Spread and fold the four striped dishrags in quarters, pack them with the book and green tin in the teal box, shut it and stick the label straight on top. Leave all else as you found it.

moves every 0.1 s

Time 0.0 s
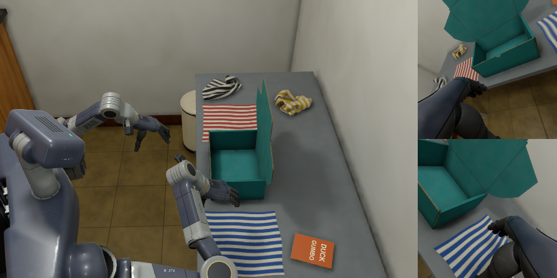C544 R505779464500600500592500538096t515488623i521606624m504606625r487607622l472604602e504745380 L447774528500600500408500462096t515512623i521394624m504394625r487393622l472396602e363769538

R499499499 L499499499
R500498499 L499497499
R500493499e500494500 L500492499e501493500
R499486498e500486499 L500486498e501486500
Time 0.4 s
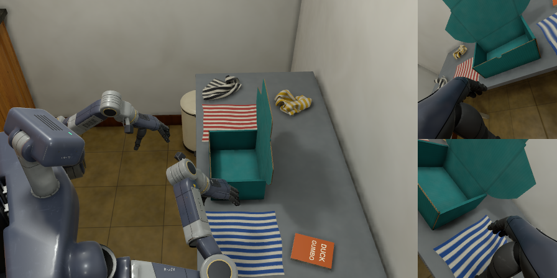C544 R505776464500600500592500538096t515488623i521606624m504606625r487607622l472604602e504744381 L447771528500600500408500462096t515512623i521394624m504394625r487393622l472396602e363767538

R499480498e500481500 L499480498e501481500
R499475498e500478500 L499475499e501477502
R499474499e500477501 L500474499e502475503
R500478499e500480501 L500477499e502478502
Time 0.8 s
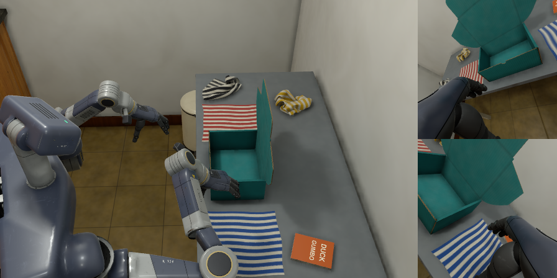C544 R505766464500600500592500538096t515488623i521606624m504606625r487607622l472604602e504734381 L447761528500600500408500462096t515512623i521394624m504394625r487393622l472396602e363757539

R500480499e500481500 L499480499e501481500
R500480499e500481500 L499480498e501481500
R499480499e500480500 L499480498e501480500
R499480498e500481500 L500480499e501480500
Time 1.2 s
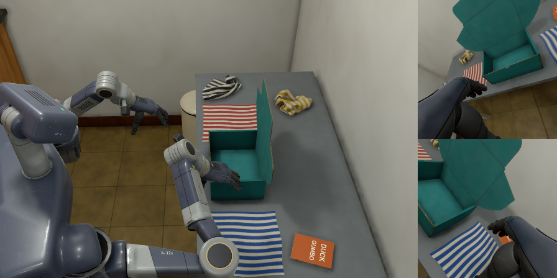C544 R505757464500600500592500538096t515488623i521606624m504606625r487607622l472604602e504725381 L447752528500600500408500462096t515512623i521394624m504394625r487393622l472396602e364748539

R499479498e500480500 L500479499e501480500
R500478499e500479500 L499478498e501479500
R500478499e500479500 L499478498e500478501
R499480498e500481500 L499480499e501480501
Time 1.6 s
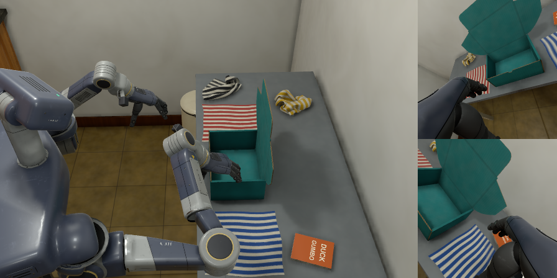C544 R505748464500600500592500538096t515488623i521606624m504606625r487607622l472604602e504716381 L447743528500600500408500462096t515512623i521394624m504394625r487393622l472396602e363739539

R499483498e500483499 L499483499e501483500
R499488499e500486499 L500488498e499487497
Re500492499 L500494498
hold
